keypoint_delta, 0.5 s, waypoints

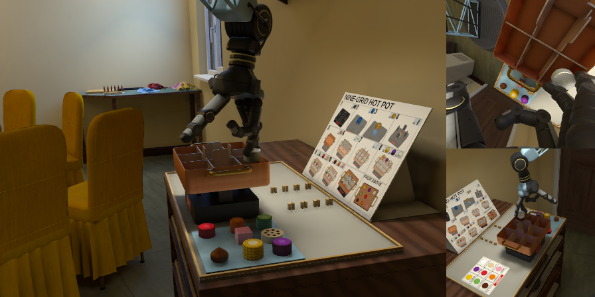R 4 218 976, -20 97 -16, 77 25 59, 151, tips 0 -117 161, 30 110 168, 0 58 179, -30 -25 119. Camera 424, -1 23 97, 100 4 0

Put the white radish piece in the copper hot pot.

R499508499500500495504500505t500500500i500491505m500512499r500500500
